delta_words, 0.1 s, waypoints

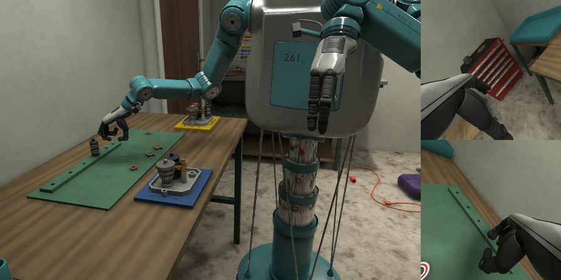R -352 387 982, -5 100 0, -100 -5 2, 12, tips 17 28 106, 18 67 108, 6 43 74. L 195 156 511, 0 100 0, 40 0 91, 96, tips 15 12 123, 21 -106 124, 4 -106 125. Base. Camera 471, -1 37 93, 100 2 0

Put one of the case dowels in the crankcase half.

R left 43 down 14 away 59 ccw 3 tipleft 1 open 1t501499500i500498500m500500501 L right 0 B500500500
